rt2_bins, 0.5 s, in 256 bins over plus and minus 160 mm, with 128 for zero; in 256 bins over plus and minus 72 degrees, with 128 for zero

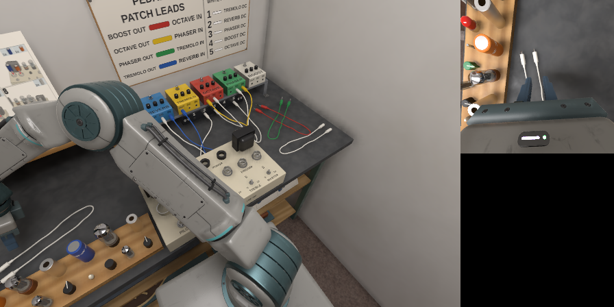R 452 503 75, -10 32 -94, 96 29 0, 23. Base. Head -30 50. Camera -10 112 665, 56 -32 -76, -50 -87 0

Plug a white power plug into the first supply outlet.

0 114 165 103 128 128 137 203 128 128 128 128 128
